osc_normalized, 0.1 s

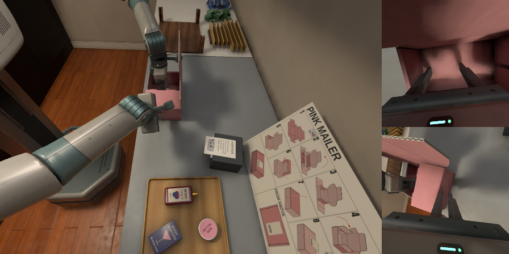R 627 -135 76, 19 60 -78, 10 -80 -59, 15. L 645 52 16, 10 0 -99, -2 -100 0, 88. Base. Camera 685 -613 660, 9 58 -81, 100 -6 6

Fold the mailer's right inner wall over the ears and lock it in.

[0.000, -0.001, 0.031, 0.048, -0.010, 0.018, 0.63, 0.000, 0.000, 0.000, 0.000, 0.000, 0.000, -0.38, 0.000, 0.000, 0.000]
